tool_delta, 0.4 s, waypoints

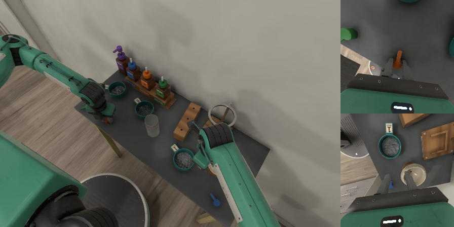R 122 696 211, 1 100 0, 67 -1 74, 42. L -301 820 446, -1 100 -1, 98 0 -19, 24. Base. Camera 1617, 0 86 51, 100 0 0

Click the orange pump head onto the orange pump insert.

R382447570501499530501 L500500501500500500488 B500500500
